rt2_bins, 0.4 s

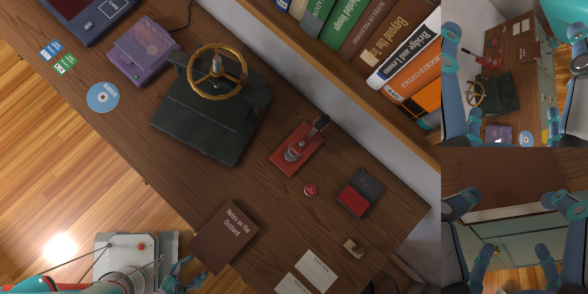R 127 -356 21, 59 -68 -42, -69 -16 -71, 84, tips 0 -52 124, 44 0 123, 0 45 124, -45 0 123. L 326 48 716, -31 -78 -55, -95 30 10, 126, tips 0 73 123, 73 0 123, 0 -73 123, -73 0 123. Camera 240 -439 1285, 22 -1 -97, -2 -100 0

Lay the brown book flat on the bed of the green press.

0 147 110 126 95 121 144 118 128 130 128 127 128 128 128 128 128 130 128 128 128 128 128 128 128 128 0 128 128 128 128 128 128 128 128 128 128 128 128
